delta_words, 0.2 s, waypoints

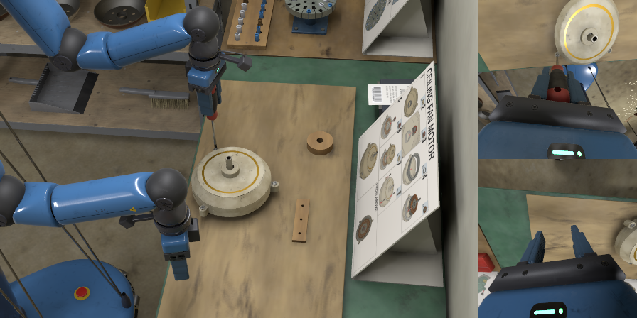R -191 1297 932, 0 100 0, -11 0 99, 52. L -133 1230 1317, 0 100 -1, -40 -1 -92, 33. Base. Camera 1436, -4 73 68, 100 6 0

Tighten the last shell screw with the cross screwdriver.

R left 1 tipaway 0 L left 1 down 6 cw 1 close 33 B500500500
